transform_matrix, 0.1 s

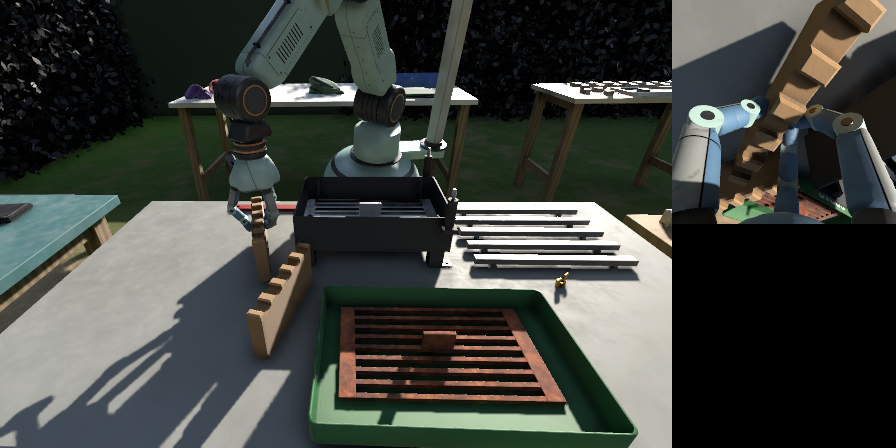R 358 -328 94, 0 1 -100, -12 99 1, 15, tips 0 -24 146, 6 10 141, -6 10 141. Base. Camera 996 -228 451, -86 8 -50, 10 99 -2
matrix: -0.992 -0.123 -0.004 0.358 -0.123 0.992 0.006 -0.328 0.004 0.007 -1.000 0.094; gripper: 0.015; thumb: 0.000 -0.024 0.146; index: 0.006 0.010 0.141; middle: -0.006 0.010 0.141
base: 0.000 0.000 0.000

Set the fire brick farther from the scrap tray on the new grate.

matrix: -0.992 -0.123 -0.004 0.359 -0.123 0.992 0.005 -0.328 0.003 0.005 -1.000 0.100; gripper: 0.001; thumb: 0.000 0.004 0.132; index: -0.010 -0.006 0.127; middle: 0.011 -0.006 0.126
